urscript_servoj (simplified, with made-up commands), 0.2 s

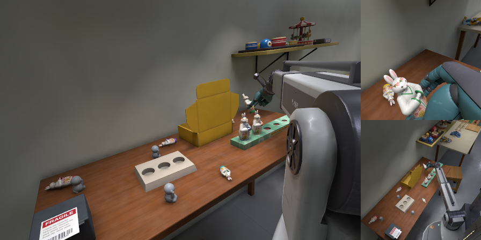R joints 71 87 219 28 -46 19, 418 -752 127, 63 10 -77, 5 -99 -9, 40, tips 15 15 122, 24 70 123, 7 71 123, -8 29 65, -17 31 57. Torso joints 577. Base. Camera 118 225 415, 60 -73 -33, -79 -61 -10
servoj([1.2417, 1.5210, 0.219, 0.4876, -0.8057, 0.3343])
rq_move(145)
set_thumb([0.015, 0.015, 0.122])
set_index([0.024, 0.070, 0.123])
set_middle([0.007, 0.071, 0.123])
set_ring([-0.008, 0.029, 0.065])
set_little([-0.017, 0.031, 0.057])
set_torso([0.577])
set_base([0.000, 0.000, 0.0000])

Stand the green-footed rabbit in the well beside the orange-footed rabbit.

servoj([1.3187, 1.4272, 0.165, 0.7649, -0.6146, 0.2010])
rq_move(185)
set_thumb([0.017, 0.035, 0.118])
set_index([0.023, 0.062, 0.121])
set_middle([0.006, 0.060, 0.120])
set_ring([-0.008, 0.029, 0.063])
set_little([-0.016, 0.031, 0.058])
set_base([0.000, 0.000, -0.0001])
